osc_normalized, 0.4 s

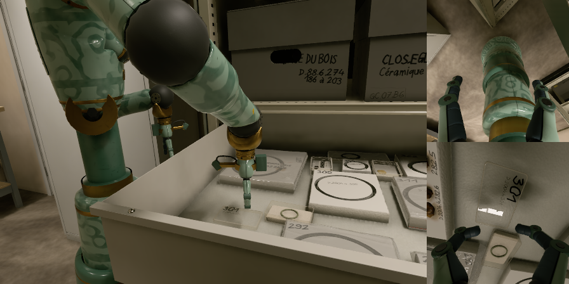R 268 -240 42, 0 0 -100, 44 90 0, 38, tips 0 -25 85, 0 24 85. L 170 48 70, 0 0 -100, 0 -100 0, 83, tips 0 50 96, 0 -49 97. Camera 41 -682 323, 33 90 -29, 93 -36 -7

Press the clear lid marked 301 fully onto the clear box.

[-0.103, 0.059, 0.018, 0.001, 0.001, -0.445, 0.07, 0.000, 0.000, 0.000, 0.000, 0.000, 0.000, 0.000, 0.000, 0.000, 0.000, 0.000, 0.000, -1.00, 0.000, 0.000, 0.000, 0.000, 0.000, 0.000]
